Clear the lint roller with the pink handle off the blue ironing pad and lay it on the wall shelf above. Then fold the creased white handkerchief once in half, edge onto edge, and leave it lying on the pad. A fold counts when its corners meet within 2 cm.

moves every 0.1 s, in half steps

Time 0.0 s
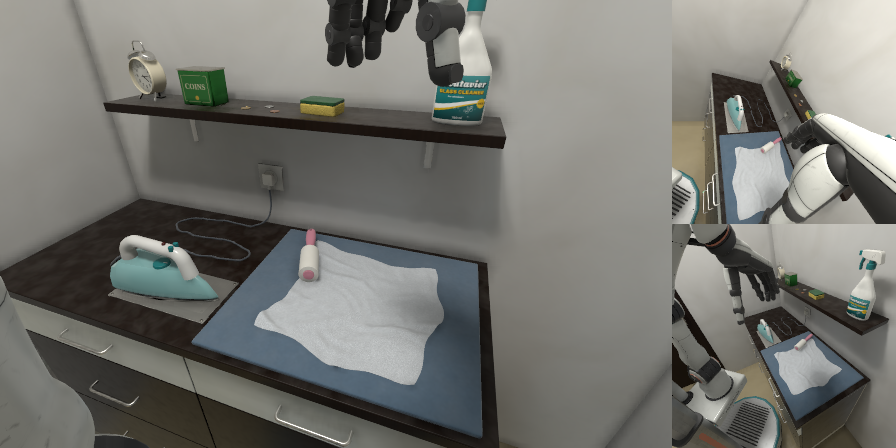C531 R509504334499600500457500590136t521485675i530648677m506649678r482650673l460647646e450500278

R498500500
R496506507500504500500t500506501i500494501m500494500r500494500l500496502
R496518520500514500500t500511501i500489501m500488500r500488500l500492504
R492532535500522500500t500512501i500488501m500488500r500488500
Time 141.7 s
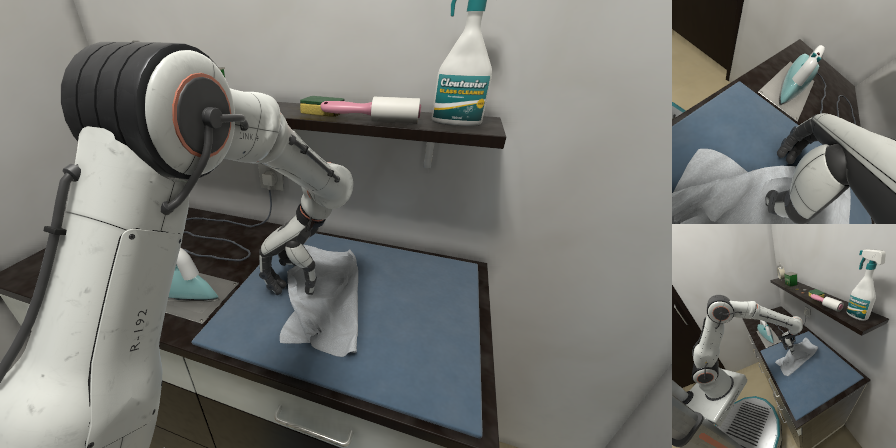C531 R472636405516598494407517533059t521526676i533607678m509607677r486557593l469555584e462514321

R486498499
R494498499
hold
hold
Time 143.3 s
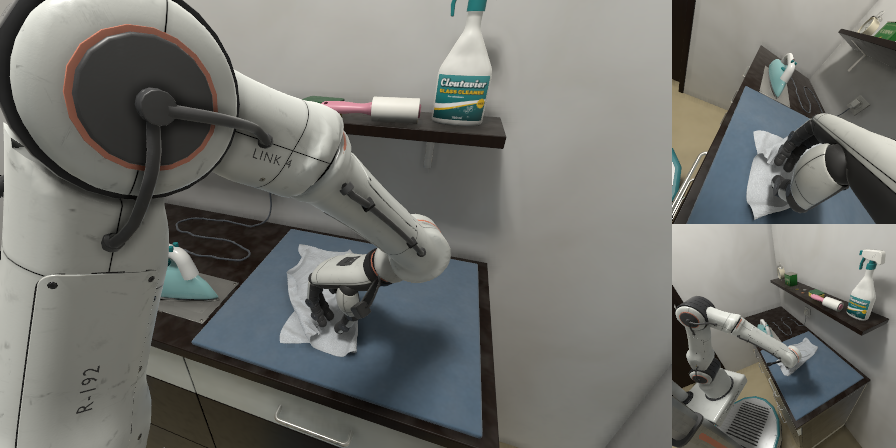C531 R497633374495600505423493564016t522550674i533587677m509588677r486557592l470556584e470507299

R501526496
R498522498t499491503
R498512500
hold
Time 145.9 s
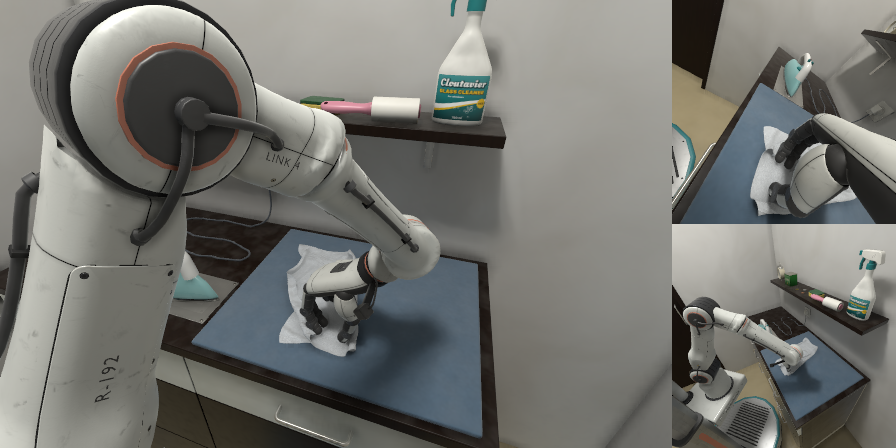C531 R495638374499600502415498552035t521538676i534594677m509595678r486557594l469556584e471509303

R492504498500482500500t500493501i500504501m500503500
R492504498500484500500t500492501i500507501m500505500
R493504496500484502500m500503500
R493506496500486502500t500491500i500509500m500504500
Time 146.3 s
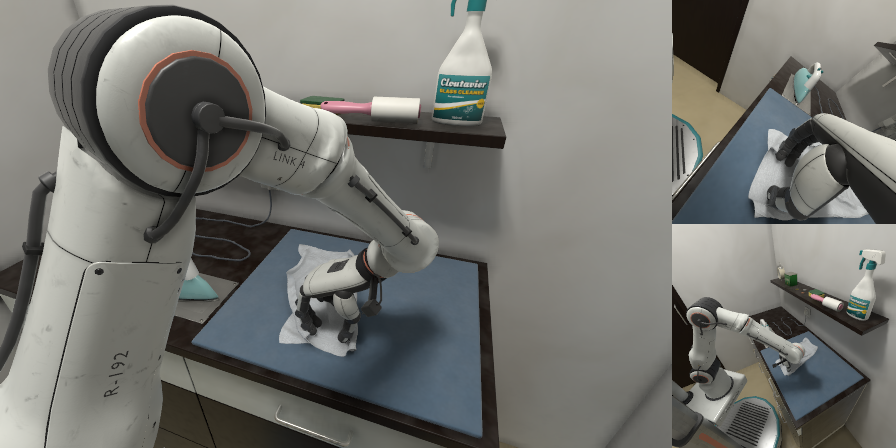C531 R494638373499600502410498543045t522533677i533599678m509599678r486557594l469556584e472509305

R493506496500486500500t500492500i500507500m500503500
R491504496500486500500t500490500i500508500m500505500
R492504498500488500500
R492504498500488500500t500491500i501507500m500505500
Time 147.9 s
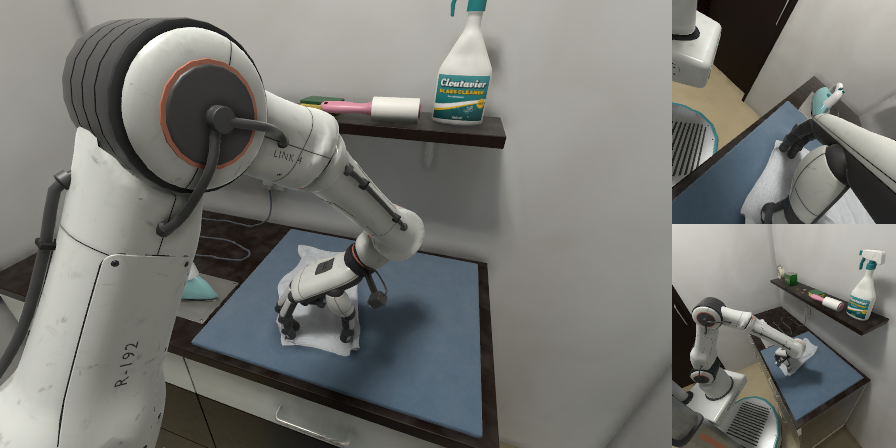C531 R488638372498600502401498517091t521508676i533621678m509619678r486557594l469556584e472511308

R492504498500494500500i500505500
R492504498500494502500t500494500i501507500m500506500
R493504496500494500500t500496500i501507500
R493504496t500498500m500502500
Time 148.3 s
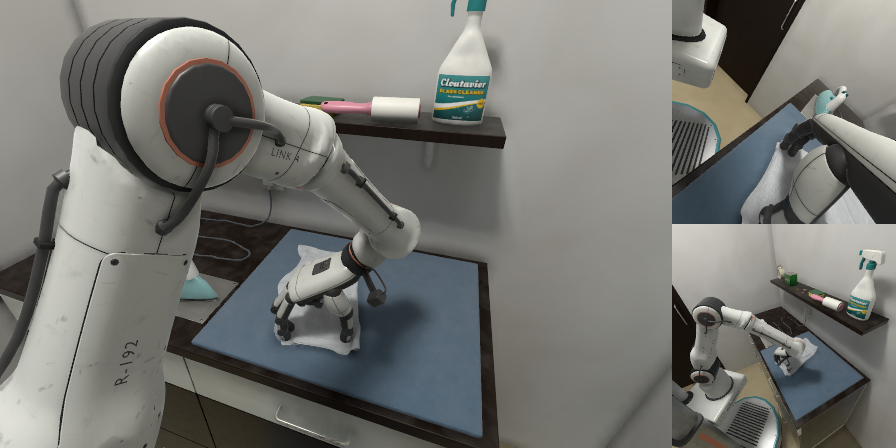C531 R487638372499600502401498513101t521503676i534626678m509625678r486557594l469556584e471511309

Rt500501500i500501500m500499500
R498504498500498502500t501511501i500495500m500495500r500500498l501500498
Rt501521500i499490500m500491499r500500496l501500496
Rt501528499i499487500m500489498r500500496
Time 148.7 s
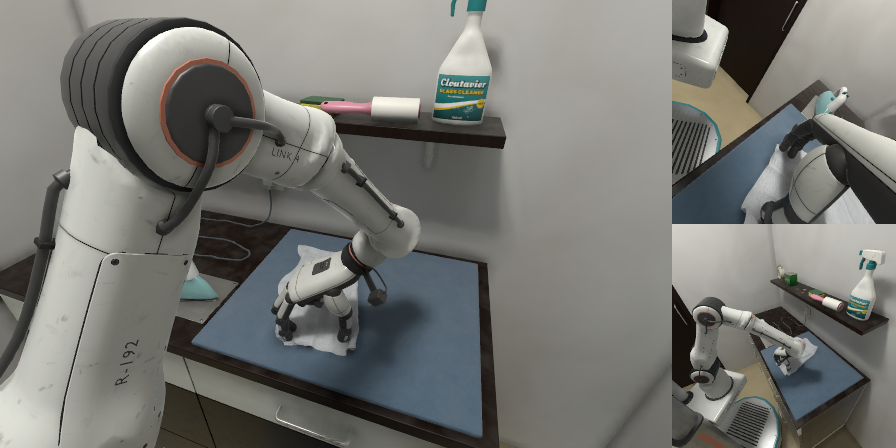C531 R487638372499600502401498512084t521514677i533620678m509618677r486557591l470556582e471511309

Rt501524499i499488500m500490499r500500496l501501496
Rt501518498i500488499m500489499r500500496l501501496
Rt501512498i500488499m500489500l500500498
R498498500t500504499i500494499m500495500l501500499
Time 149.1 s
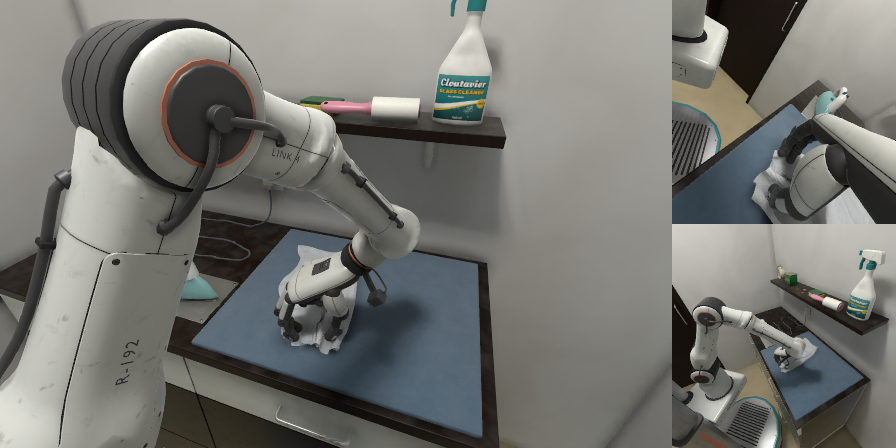C531 R487638372498600502401498512050t522535675i533607677m509606676r486557587l470557578e471511309

R498488500t500488502i500507501m500508502r500500502l501500502
R498476500t499474502i501518501m500520502r499501505l500499502
R498468502500502498500t499480502i501512501m500515502r499500506l500499502
R496468509500510498500t500497500i500498500m500498500r499501504l500499502
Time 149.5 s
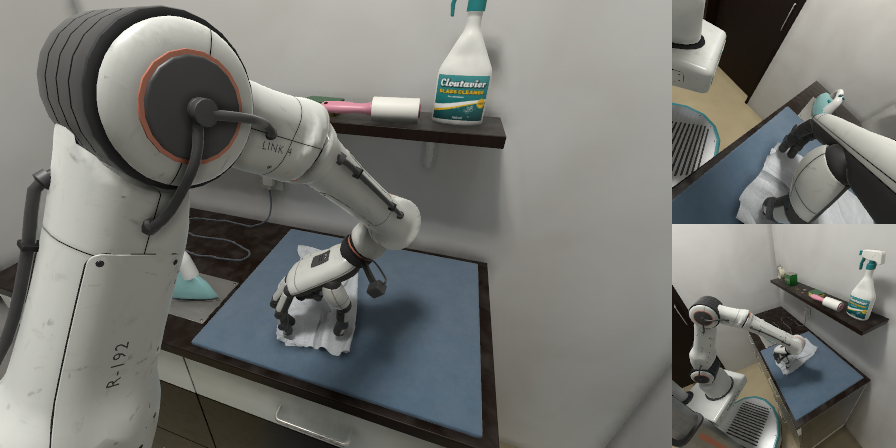C531 R487633372499600502401498514084t521514677i534620678m509621679r486557592l470556580e469509307

R494478519499518496500i500492500r500500503l500500502
R494486529499526494500l500500503
R492486535499532494500t500502500
R491486535501532494500l501500502
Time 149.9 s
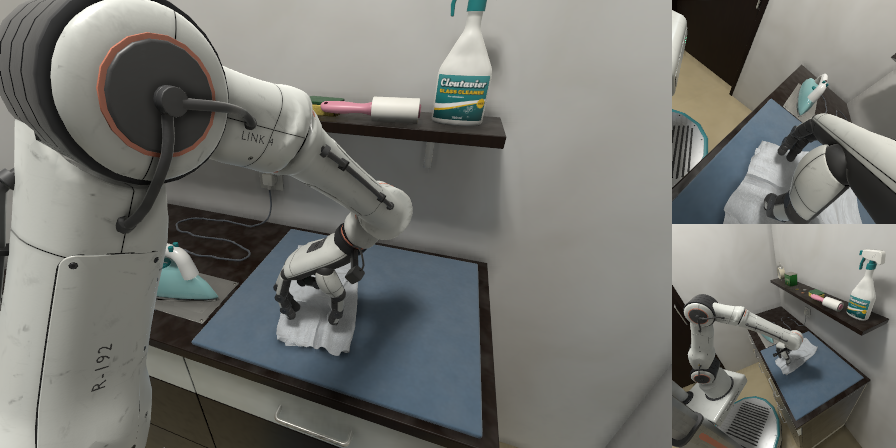C531 R486630379503600500406503534070t522521677i534612678m509612678r486557594l469555583e466508305

R491486533502530492500
R495490525501524494500
R496490520501516496500
R496494509503510497500
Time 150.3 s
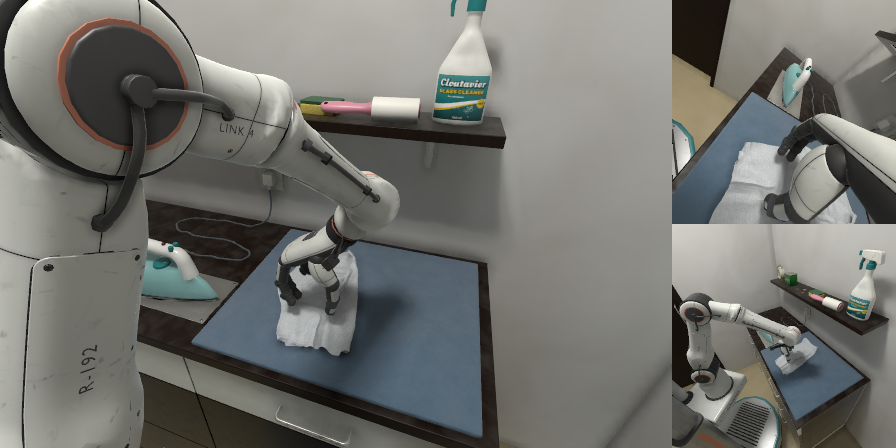C531 R485628384507600499413507548070t522521677i534612678m509612678r486557594l470555584e463506303

R498496502
hold
hold
R500500500
hold
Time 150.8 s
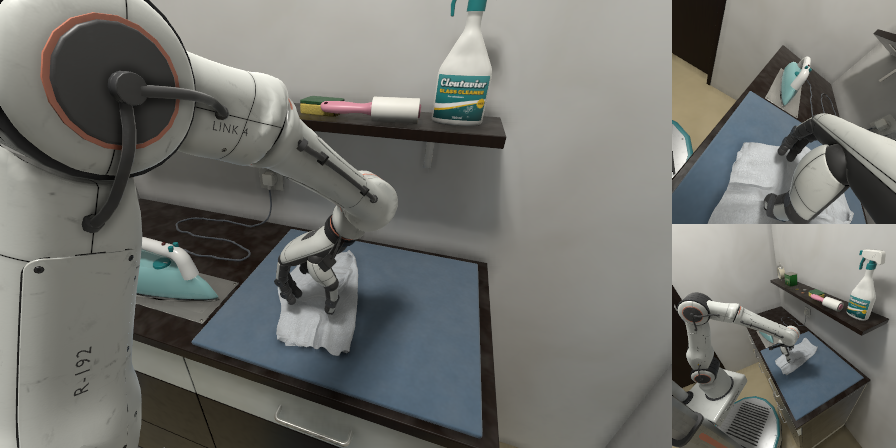C531 R485627384508600500413507549070t522521677i534612678m509612678r486557594l470555584e462506302

R495500503
R484502519
R472504537
R460506553
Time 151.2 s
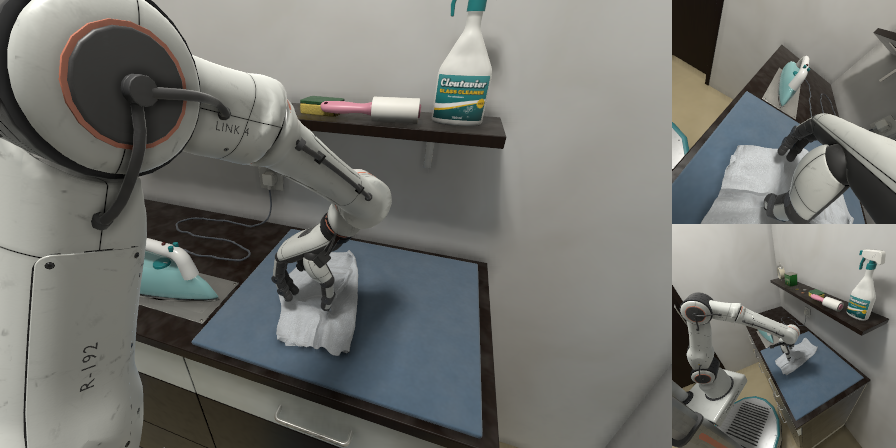C531 R483628387507600500413507549070t522521677i534612678m509612678r486557594l470555584e462506304

R455504558500500500500
R461504549
R474502533
R486500516
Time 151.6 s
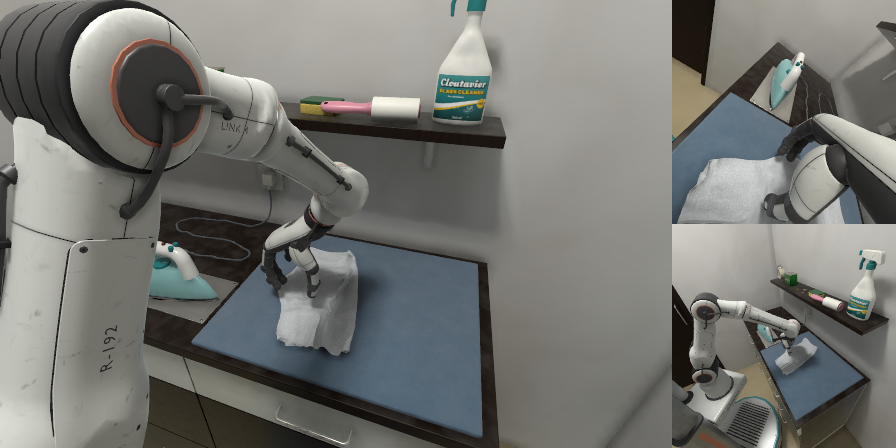C531 R474629399508600499413508549070t522521677i534612678m509612678r486557594l470555584e461509310

hold
R500498498
hold
hold
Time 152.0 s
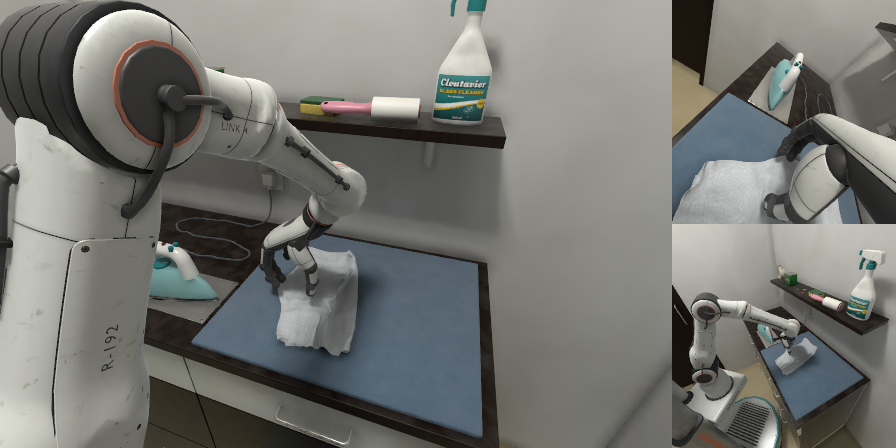C531 R473629400508600499413507549070t522521677i534612678m509612678r486557594l470555584e461509310

hold
hold
hold
R503500474498500498500
R509500451497500497500
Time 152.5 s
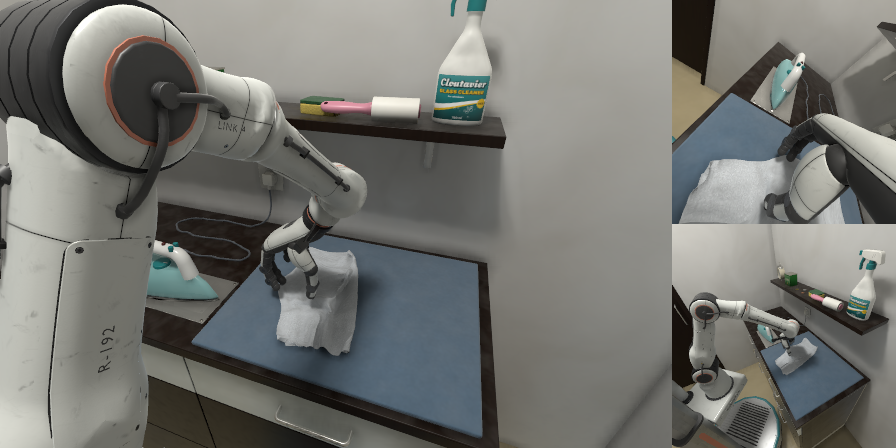C531 R474630396508600499413508549070t522521677i534612678m509612678r486557594l470555584e461508309

R513500431495500495500
R515500421493500494500
R516500417493500494500
R514502423493500494500
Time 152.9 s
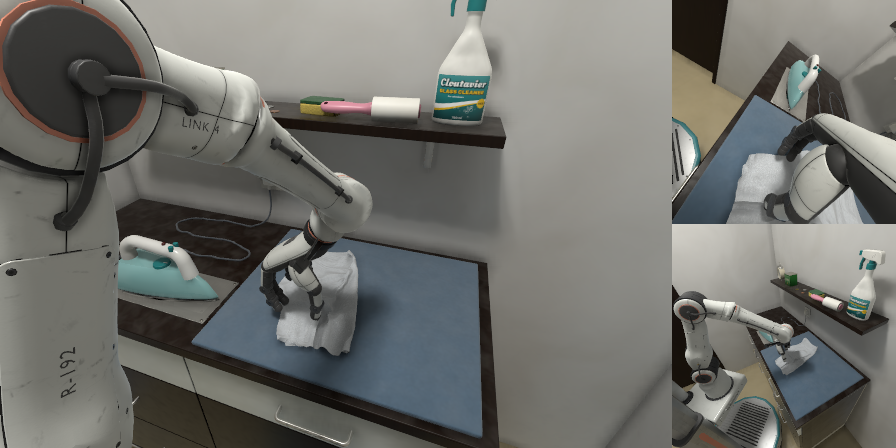C531 R478630380512599495414513549070t522521677i534612678m509612678r486557594l470555584e458504299

R511508441
R506516462
R505522478496500499500
R503524484
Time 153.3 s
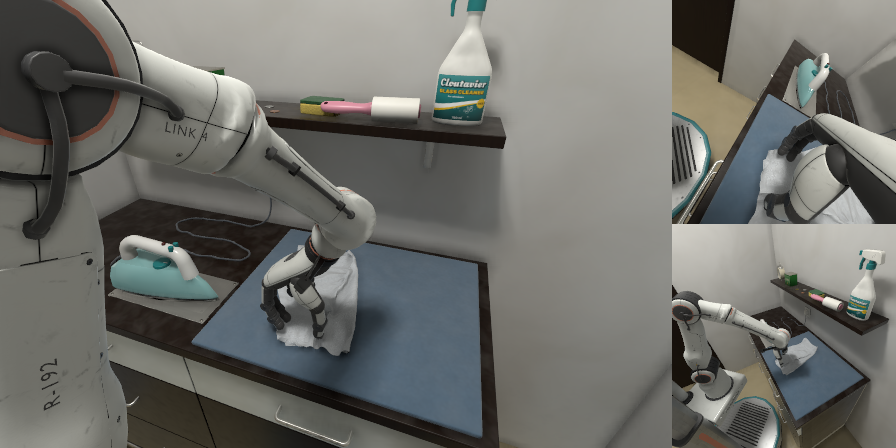C531 R479634372513599493414515549070t522521677i534612678m509612678r486557594l470555584e457503296

R506520489
R508512490
R510504490
R510500490
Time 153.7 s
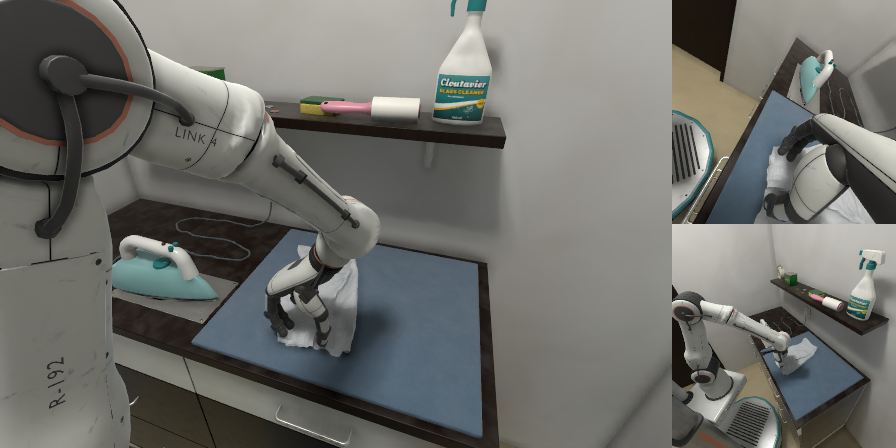C531 R481636370513599493414515548070t522521677i534612678m509612678r486557594l470555584e458504297

R512498492
R512498492
hold
hold
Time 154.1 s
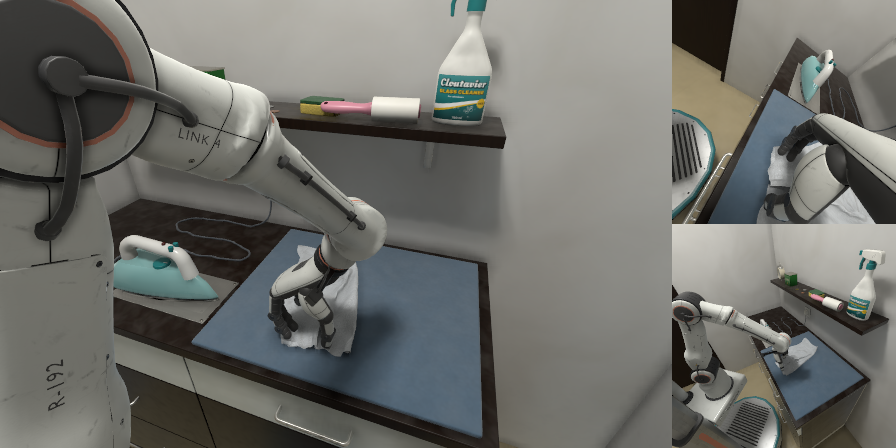C531 R483636369513599493414515548070t522521677i534612678m509612678r486557594l470555584e459504296

hold
hold
R505498495502500498500
R512496492505500497500
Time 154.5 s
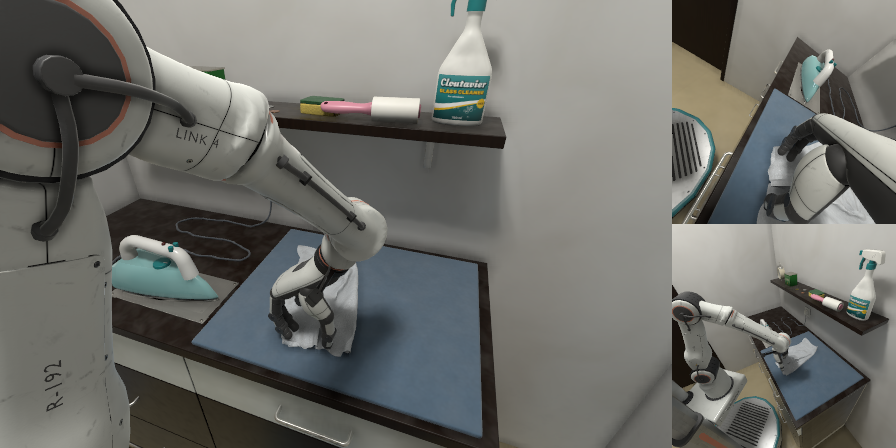C531 R484636368514599494414515549070t522521677i534612678m509612678r486557594l470555584e459503296

R510490492505498497500
R507482495
R503472507502500500500
R501468523502500502500
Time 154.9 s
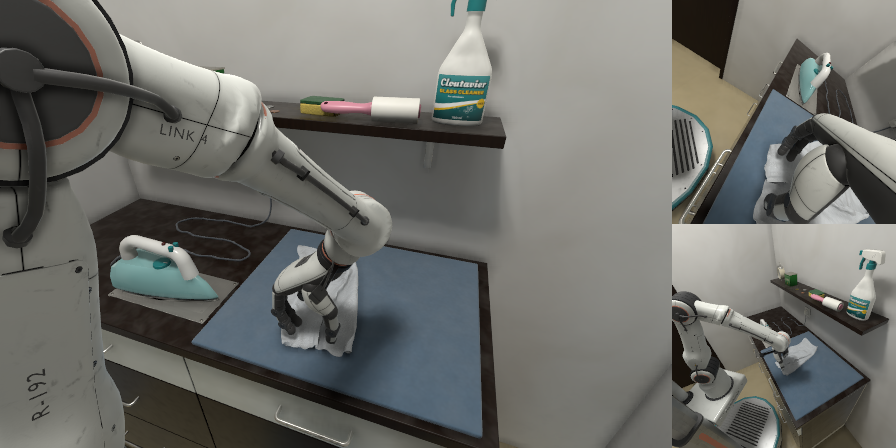C531 R485631369514599497414514548070t522521677i534612678m509612678r486557594l470555584e457503293

R500476549503500507500
R499484569504500509500
R500490566504500509500
R500492549505500507500
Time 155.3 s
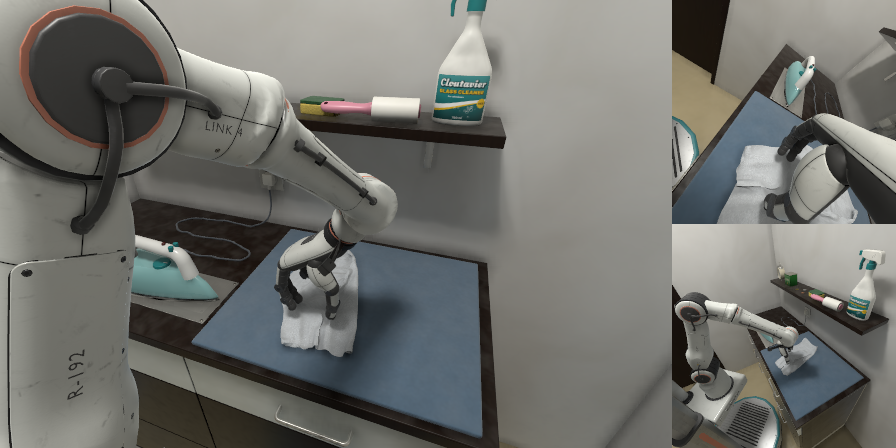C531 R485628381509600498413509548070t522521677i534612678m509612678r486557594l470555584e461505300

R499496524
hold
hold
hold
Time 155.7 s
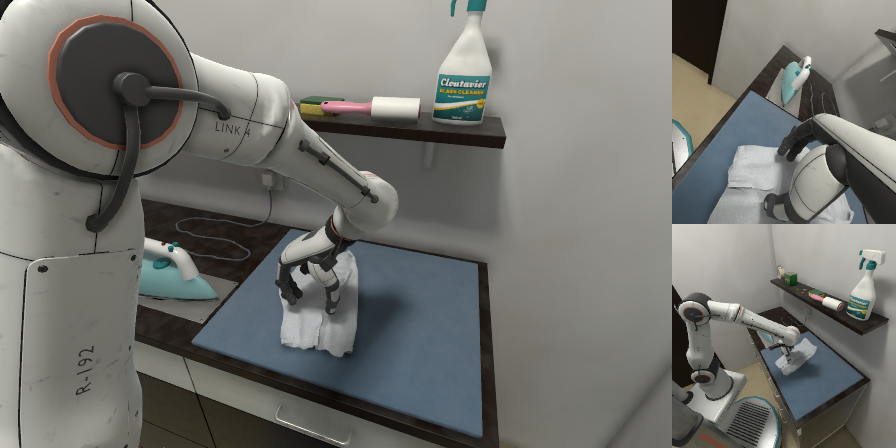C531 R485628384508600500413507549070t522521677i534612678m509612678r486557594l470555584e462506302

R502498519502506500500t500503500i500497500m500497500
R508498541502512500500t500505500i500495500m500495500
R511498564504516501500t499500500i500499500m500499500
R514498579506520501500t500509499i500495499m500496499r500500498l500500499
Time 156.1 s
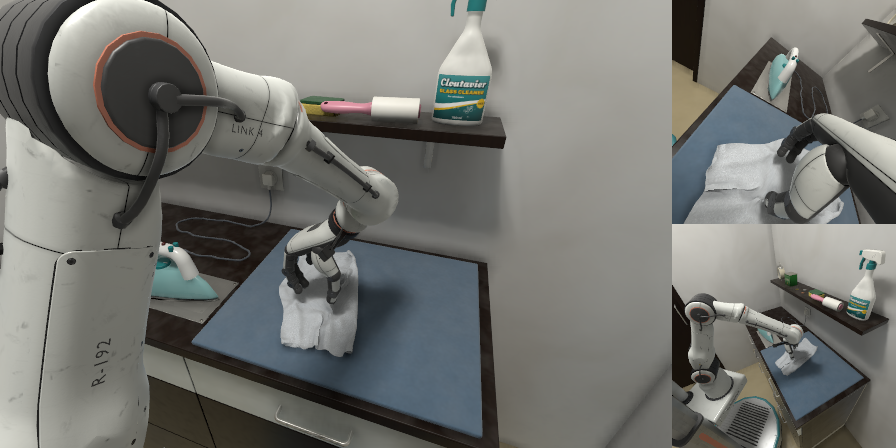C531 R487628393507600500417506555063t522524677i534608678m509608678r486557594l470555584e464507306

R516498589508524502500t500501500i500498500m500499500r500500499l500500501
R515496593508526500500t500507499i500495499m500496499r500500499l500500499
R515496593508526500500t500498500i500501500m500500501r500500501l500500501
R515496593510524500500m500501500
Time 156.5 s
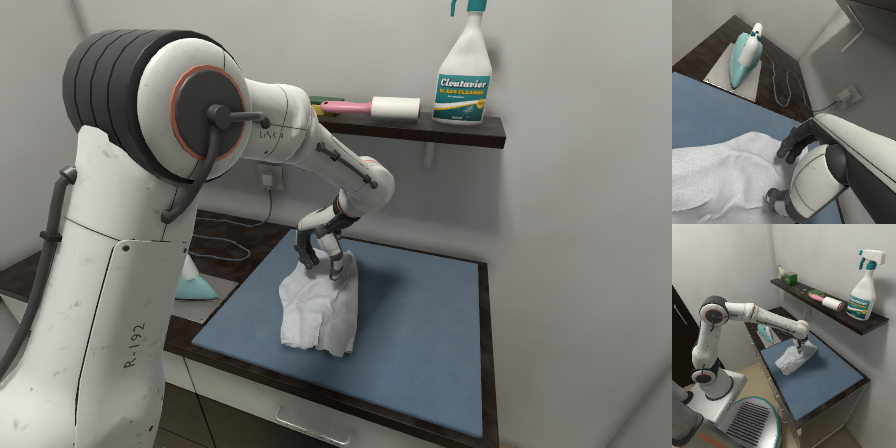C531 R490627415506600502430503571056t521528676i534606678m509606678r486557593l469555584e467512315

R516496587510524500500
R513496581511522498500l501500500
R510496559509516498500
R506496538506510499500
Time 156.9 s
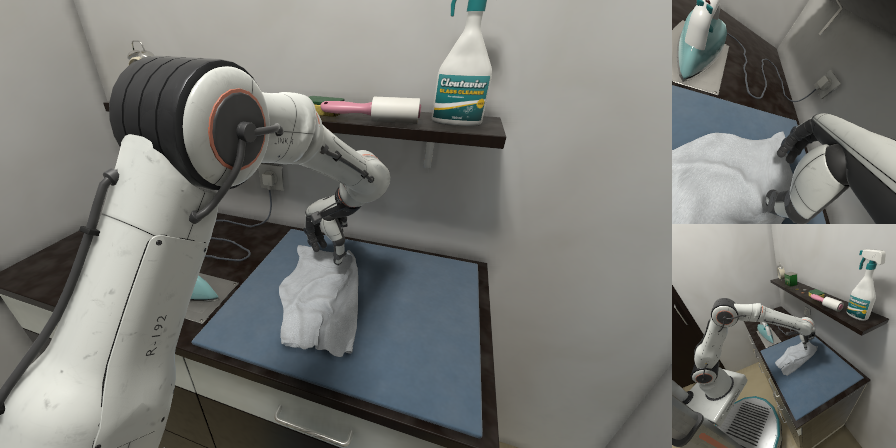C531 R493627431507600505441500581059t521526676i534607678m509607678r486557594l470555585e469517322

R502496519504506499500
hold
hold
hold
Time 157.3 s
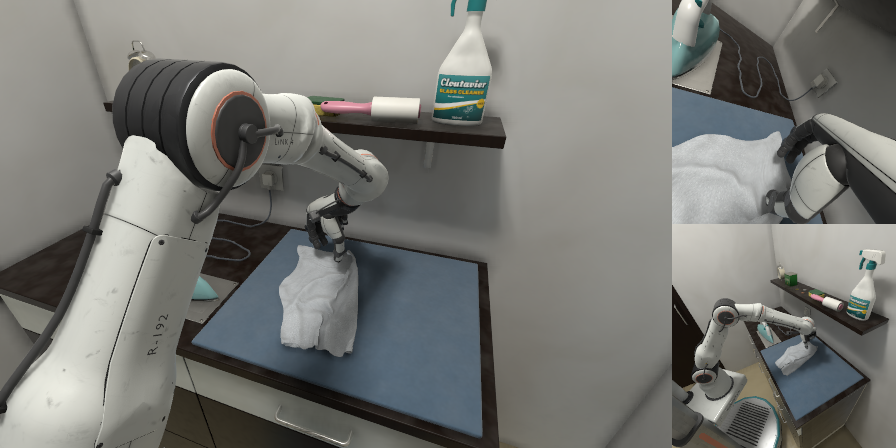C531 R493627433507600506442499582059t521526676i534607678m509607678r486557594l470555585e469518323

hold
hold
R516506485500502502500t500494500i500506500m500506500
R535514471499502506500t500493500i500507500
R547520463500504508500
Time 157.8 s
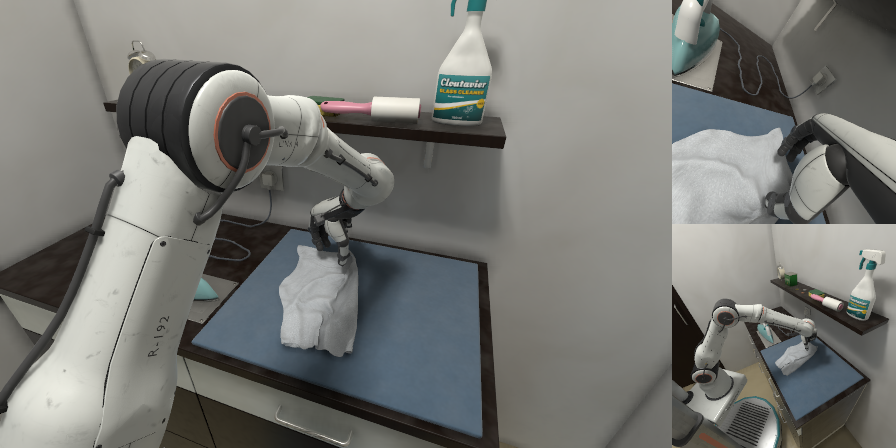C531 R496628431507600506443499582065t521523676i534610678m509611678r486557594l470555585e471518322

R545522463501504506500
R531524472499502504500
R516524485498502502500
R506524493
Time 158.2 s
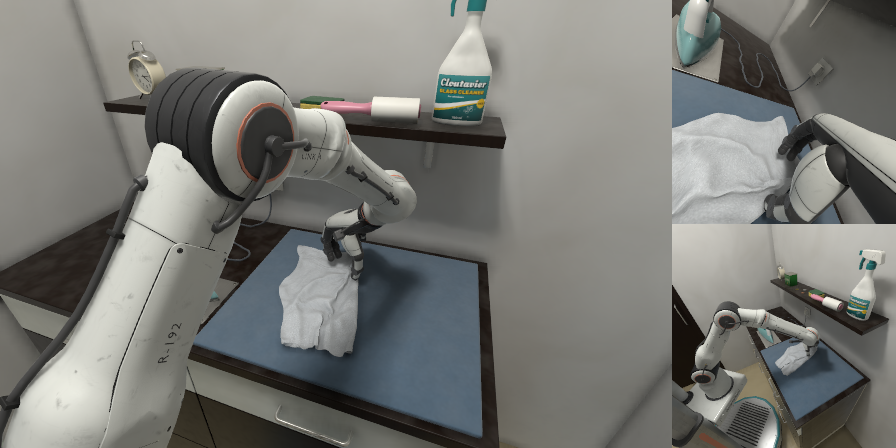C531 R504634425502600506445496583072t521520676i534614678m509613678r486557594l470555584e476520322

R501522496
R498512498
hold
hold
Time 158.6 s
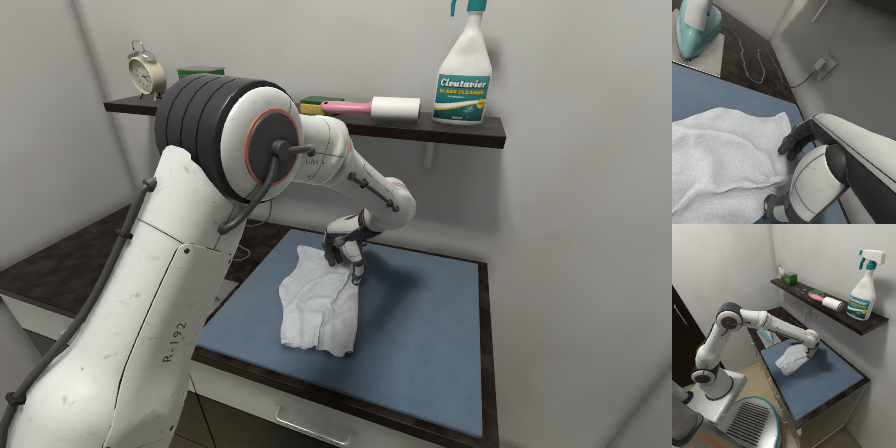C531 R504637424502600506445497584072t521520676i534614678m509613678r486557594l470555584e476521323

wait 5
R498498500
R498500500
R498504500
R498504498
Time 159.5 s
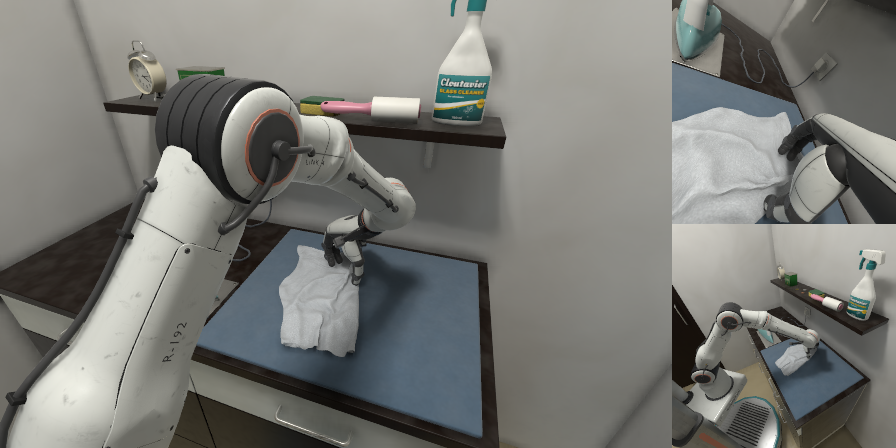C531 R504638425502600506445497584073t521519676i534614678m509613678r486557594l470555585e476521323

R498504498
hold
R498504498
hold
Rt500500501
R498504498
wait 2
Rt501499500
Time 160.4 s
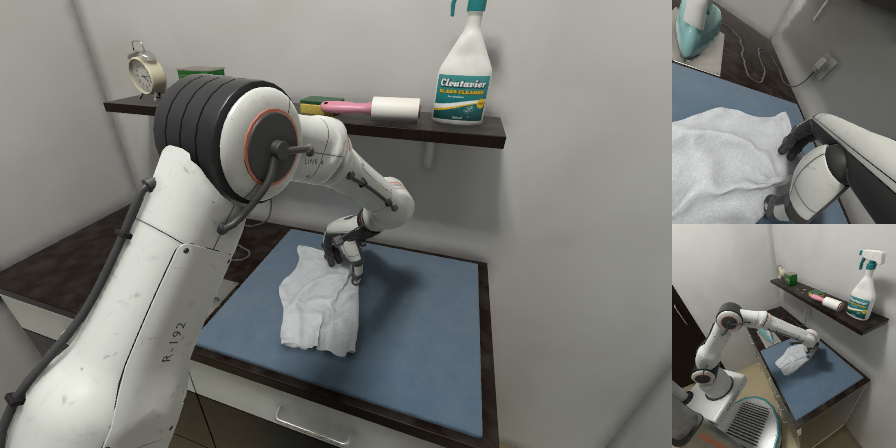C531 R504638425503600505445497584072t521520677i534614678m509613678r486557594l470555585e476521323

R496504499t501496500i500503500m500503500
R496504501502498500500t501495500
R494504501502496500500t501493500i500505500m500505500
R494504501t501493500m500504500
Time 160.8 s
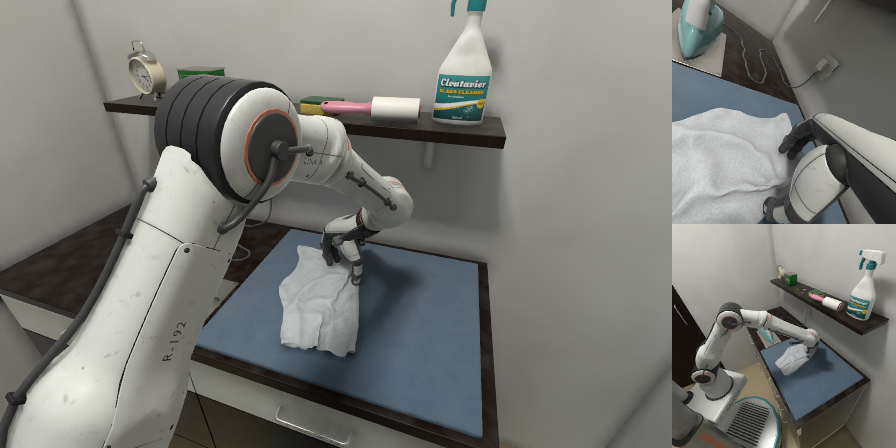C531 R503638425503600505444497583081t521515677i534618678m509617678r486557594l470555585e476521324

R493504503500496500500t502492500i500504500m500505500
R495502503t502492500i500503500m500504500
R496502501502498502500t502492500i500504500m500504500
R496504501502498502500t501492499i500504500m500504500
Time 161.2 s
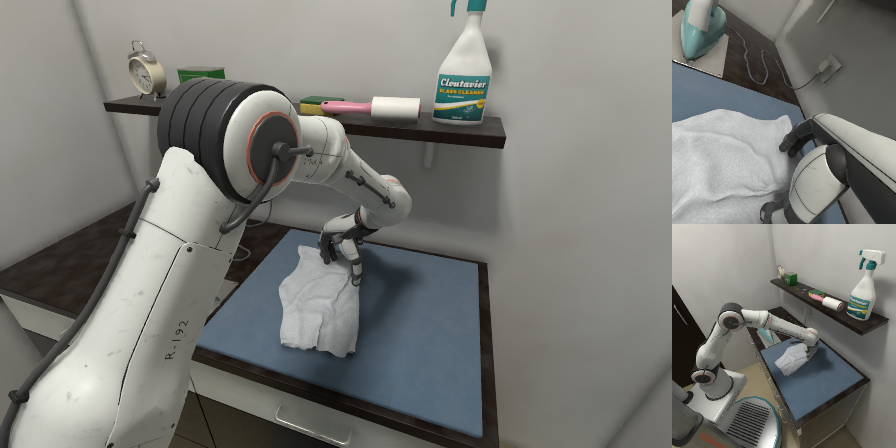C531 R502638426503600505442498582094t522507677i534622678m509623678r486557594l470555585e476522325

R496504501502496500500t501492499i500505500m500505500
R494504501t501493499i500504500m500504500
R494502501t501493500i500505500m500505500
R496502501502498502500i500504500
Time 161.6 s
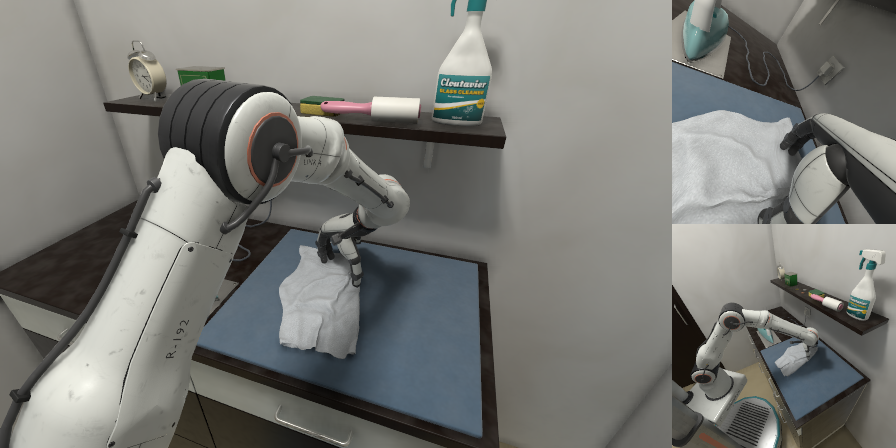C531 R501638427503600505441498581108t522499676i534628678m509628678r486557594l470555585e476522325

R496502501
hold
Rt499501501
hold
Rt499503501
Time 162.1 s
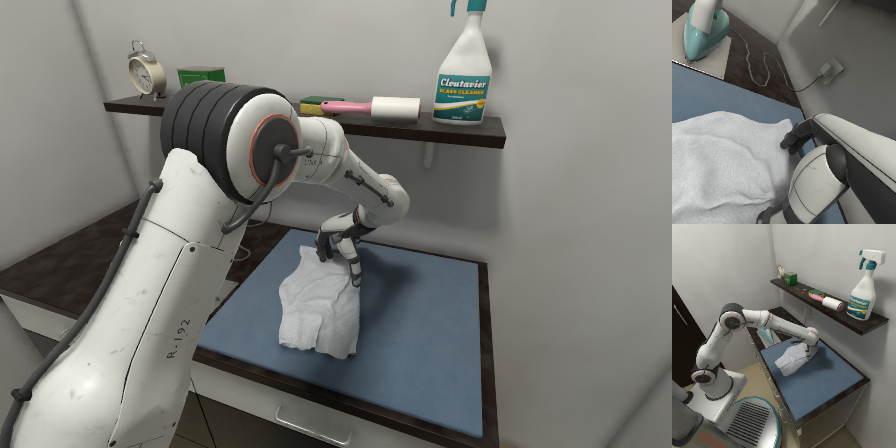C531 R501638427503600505440498580110t522498677i534630678m509630678r486557594l470555585e476522326

R498504498500500500500t499503500
R498506498t499504500
R498506500500500498500t500502500i500498500m500499500
Rt500509501i499494500m500495500r500501497l500500498
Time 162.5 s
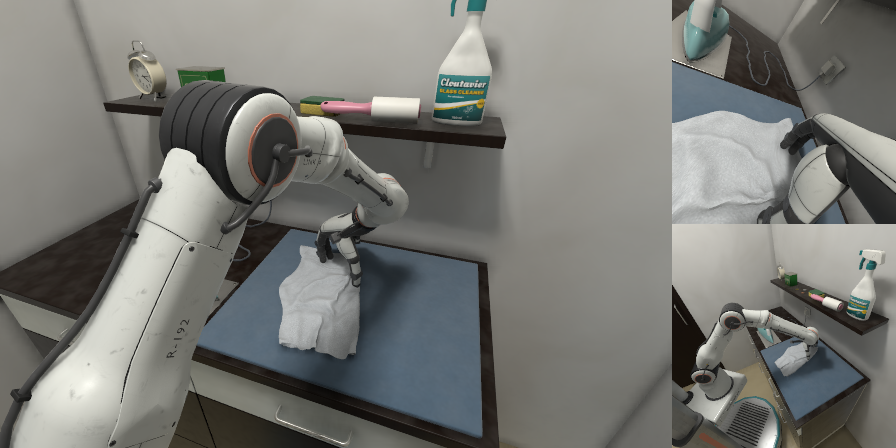C531 R501638427504600504440499580109t522499676i534630678m509630678r486557594l470555584e476522326

R498504500502498500500t500508501i499495500
R498504500t500505501i500499501m500500501r500500499l500500499
R496504501t500497500i500508500m500508500r500500502l500500501
R494504501502498502500t500495500i500509500m500509500l501500502
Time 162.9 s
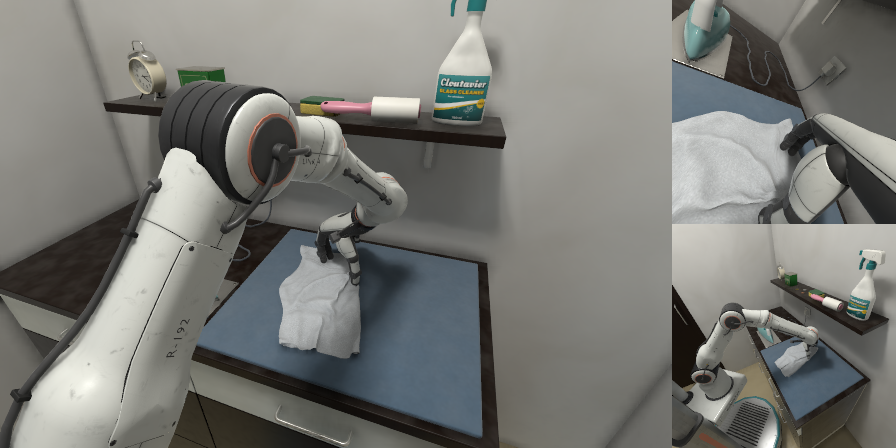C531 R501638428504600504440499580102t521503677i533626678m509627678r486557592l469555583e476522326

R493504503i500508500
R496504501502498500500t501494499i500505500m500505500r500500501
R496504501502498500500t501493499i500505500m500505500
R496502501t501493499i500504500m500505500
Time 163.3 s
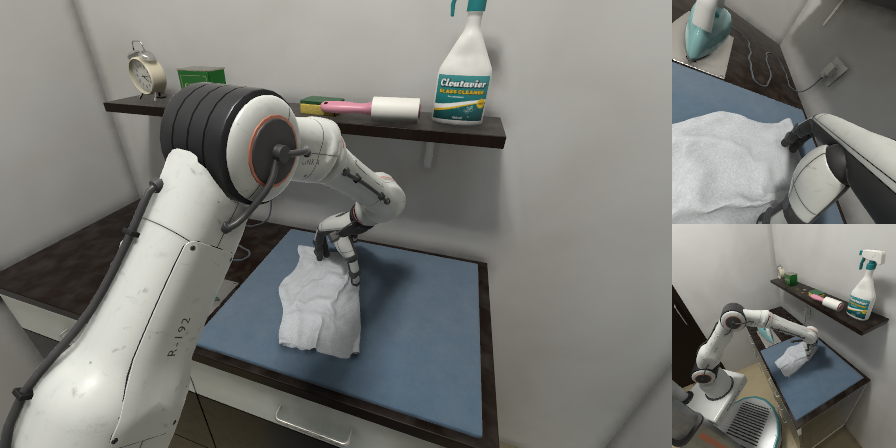C531 R500638429504600504439499579120t521495676i533637678m509637678r486557594l470555585e475523327

R494502501502498502500t501493500i500505500m499506500
R494502501t500494500i500505500m499506500
R496502501500498500500t501494499i500505499m500506500
R496502501t501496499i500502500m500503500
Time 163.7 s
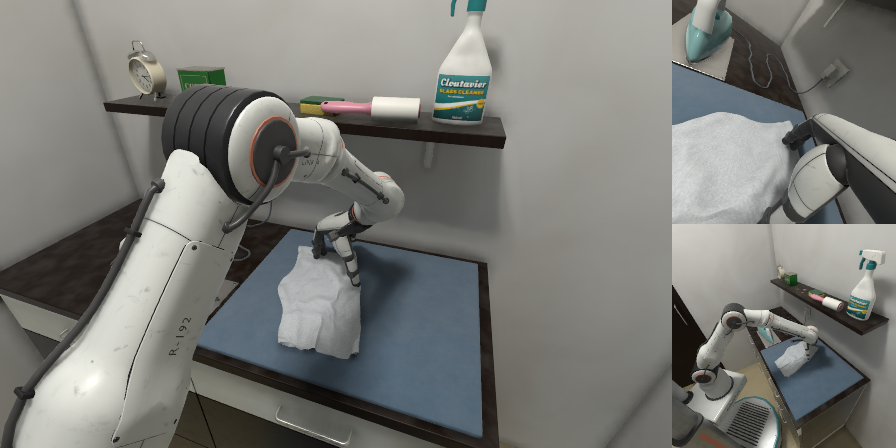C531 R499638430503600504438499578134t521488676i534644678m509643678r486557594l470555585e475523327

R496502499502498500500
hold
Rt501500500
Rt500501500m501501500
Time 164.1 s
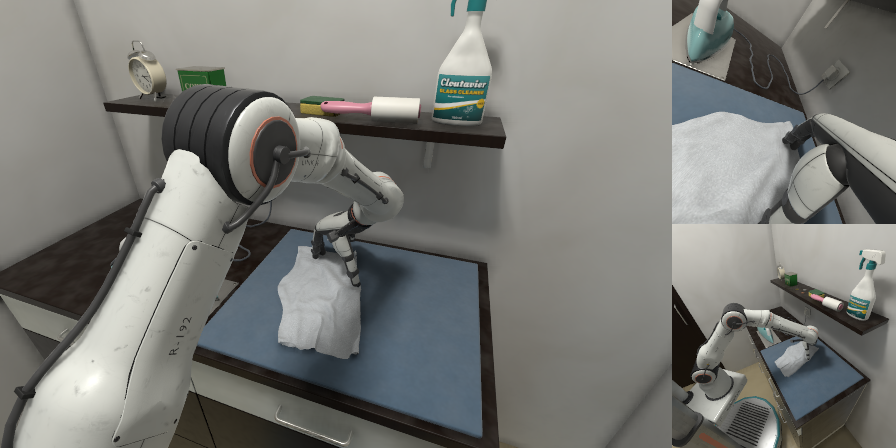C531 R498638430504600505437499578136t522485675i533645678m509645678r486557594l470555585e475523327

Rt500502500
R498502500t500500499i500502500m501504500
R496502499500500502500m500504500
R496502501500498502500t501498499i500504499m500506500
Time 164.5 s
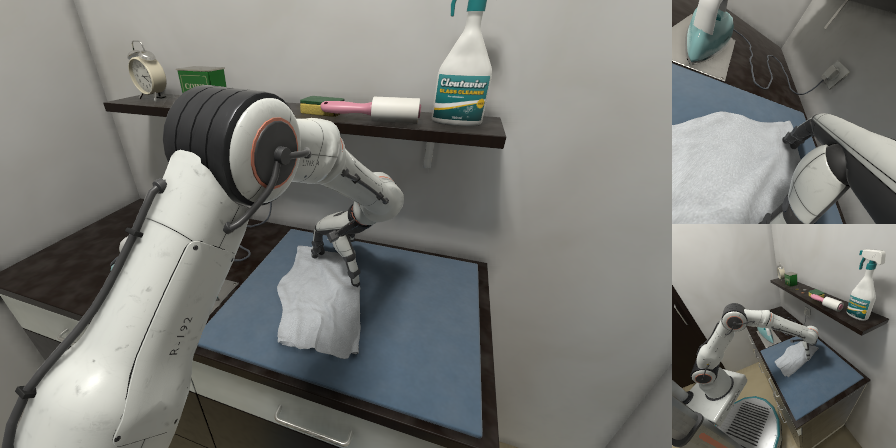C531 R498639430503600505437498578136t521485674i533646678m509647678r486557594l470555585e475524328

R496504501i500503499m500505500
R496504501500498500500t501501500i500502499
Rt501505502
hold
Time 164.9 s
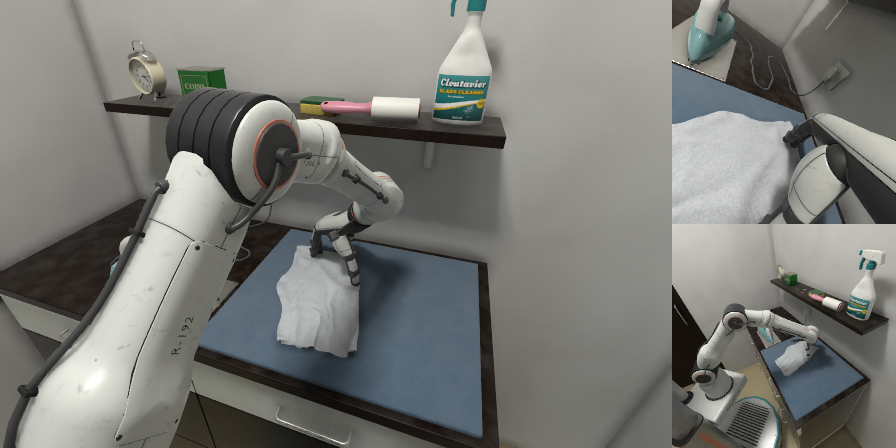C531 R497639431503600505436498577136t522485675i534648677m509650678r486557594l470555585e476524328

hold
Rm499501499
hold
Rt500503500
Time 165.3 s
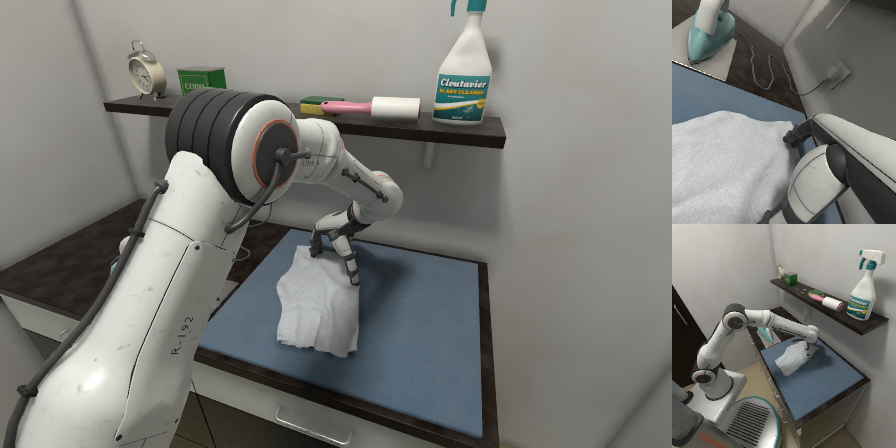C531 R497639431503600504436499577136t522486675i534648677m509651677r486557594l470555585e475524328

Rm500500501
hold
R498500498m500499500
R498492498m500499500
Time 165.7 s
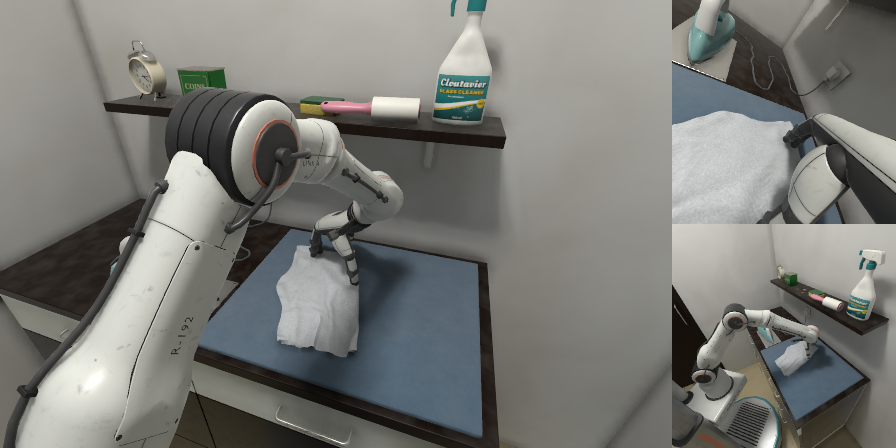C531 R497638431503600504436498577136t522488675i533649677m509650678r486557594l470555585e475524328

R498480498
R499470496t500499500
R497466495500504500500t499510502i500492501m500496500
R495470493501514496500t499511502i500486501m500490500
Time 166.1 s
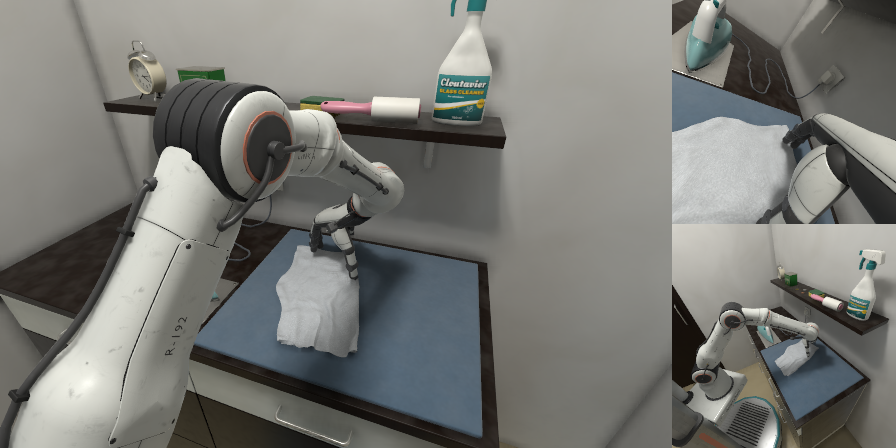C531 R497634430503600505437498577136t522490676i533646677m509649678r486557594l470555585e474522326

R492476488499522494500t500509501i500486501m500488500
R491476486497526493500t500504500i500495500m500488500
R493476486497524493500t500502500i500497500m500495500
R494480489499518494500m500495500
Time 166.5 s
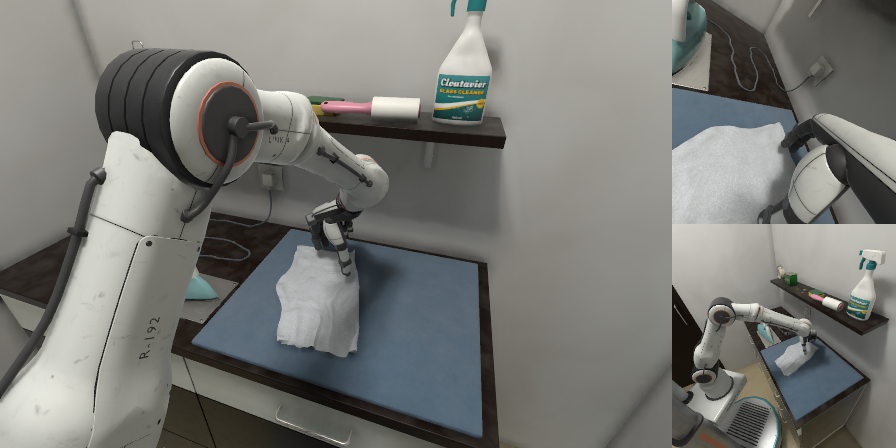C531 R496628427509600502453502588112t521500677i533633678m509635678r486557594l470555585e468515320

R495488493499512494500t500505500i500497500m500499500r500500499l500500499
R497494497t500499500i500499500r500499500l499500500
Rt500499500i500501500m500499500l500500501
R498498498500500500500t500498500i500501500l501500500
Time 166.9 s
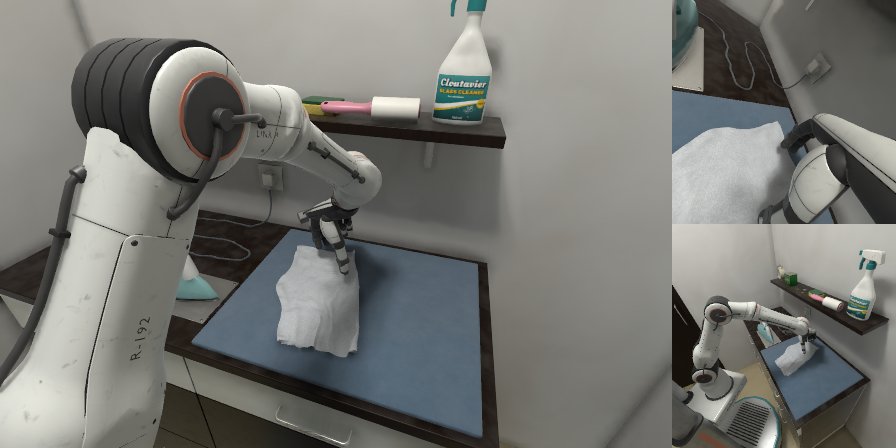C531 R496627427511599501457504590110t521501677i533632678m509633678r486557594l469555585e466514318

Rl501500500
hold
Rr500501500
hold
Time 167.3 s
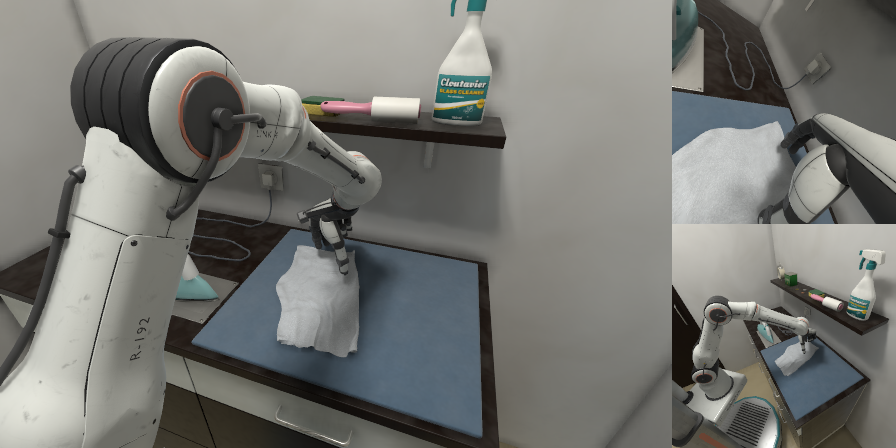C531 R496627427511599501457504590110t521501677i533632678m509632678r486557594l470555585e466513318

hold
